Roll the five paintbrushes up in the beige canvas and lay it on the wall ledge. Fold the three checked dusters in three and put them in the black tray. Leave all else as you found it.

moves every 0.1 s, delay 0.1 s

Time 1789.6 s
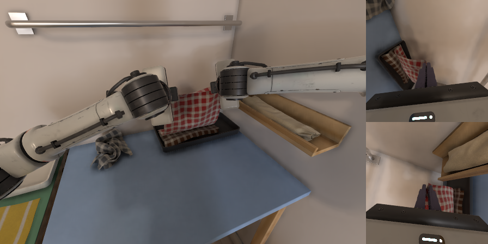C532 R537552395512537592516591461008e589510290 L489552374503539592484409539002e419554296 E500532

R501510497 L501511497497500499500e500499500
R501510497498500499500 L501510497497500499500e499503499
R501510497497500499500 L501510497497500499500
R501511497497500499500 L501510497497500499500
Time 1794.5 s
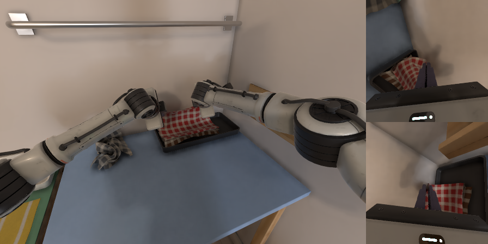C532 R527582419516554582523579443008e557534301 L479581398507557582476421557002e420561295 E500532

hold
hold
hold
hold
R500500501499500500500 L499500501
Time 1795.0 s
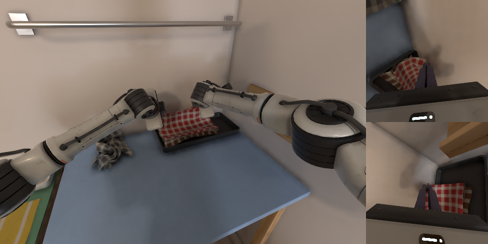C532 R527582419516554582523579443008e556535301 L479582398507557582476421557002e420561295 E500532

R499501501 L499501502
R498502502 L499502503
R499503503499500500500 L499502504499501499500
R499503503 L499503504
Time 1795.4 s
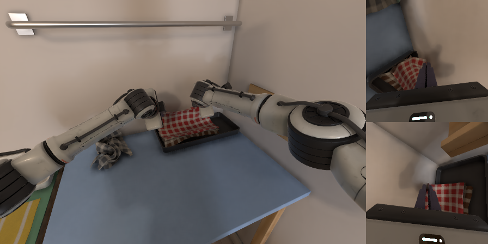C532 R527582420516555582523579443008e554536301 L479582399507557582476421557002e421561295 E500532

R499502502499500499500 L499503503
R500502499498500499500 L501502499498500500500
R502501496 L501501496
R503499493498500499500 L502499494498500499500
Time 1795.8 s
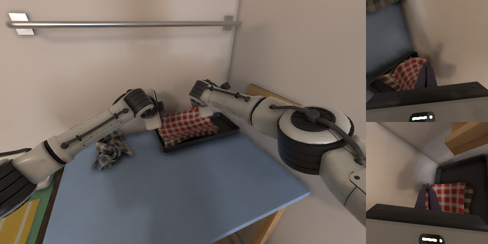C532 R527584420516557580524577441008e551538300 L479584400508559580476423559002e421561295 E500532

R504499491498500499500 L503500492497500499500
R503499491498500499500 L504500491497500499500
R504500491497500499500 L504500491498500499500
R503502492e507491500 L503501492498500499500
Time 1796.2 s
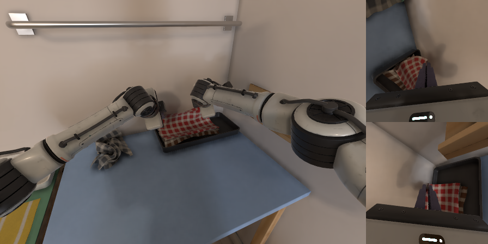C532 R528583417517559579525575439008e556534301 L480583397509561578475425561002e421561295 E500532

R503502493498500499500 L503502493497500499500
R503503492497500499500 L503503493497500499500
R503504492496500499500 L503504493497500499500
R504504493497500499500 L502504493497500499500
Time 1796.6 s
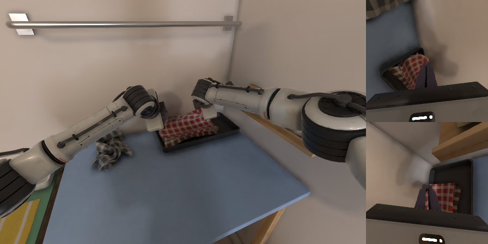C532 R529584414518562577526572436008e560531301 L481584394510564576474428564002e420561295 E500532

R503504493497500499500 L503504493497500499500
R503503493 L503504493498500499500
R502504493498500499500 L503504493498500499500
R503505494497500499500 L502504494497500499500
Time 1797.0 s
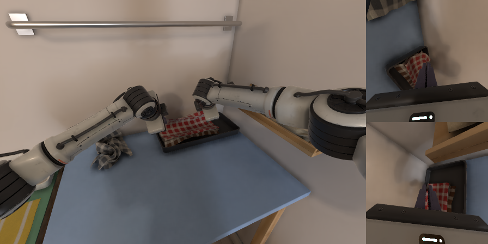C532 R531586410519565574527569433008e562530300 L483586390511567574473431567002e420562294 E500532

R502505494 L502505495
R502505494498500499500 L502505495498500499500
R502505495 L502506495
R502505495498500499500 L502506495498500499500
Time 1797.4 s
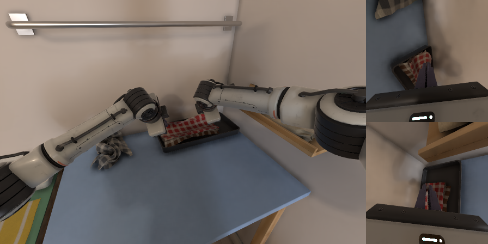C532 R532588408520567572528566431008e564530300 L484588388512569572472433569002e420563294 E500532

R503506495 L502506495
R502506495499500500500 L502505495498500500500
R502506495499500500500 L502506495
R502506495 L502506495
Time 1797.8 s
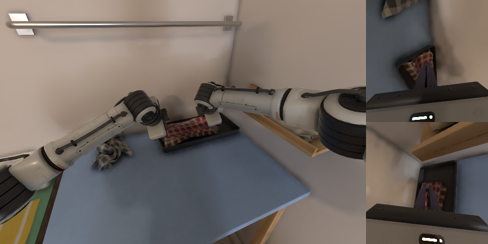C532 R533590405520568571528565429008e566530300 L484591386512571570471435570002e420564294 E500532

R502505496499500499500 L502505496e496500499
R502504497 L501504497
L500502498499500499500
L500501499
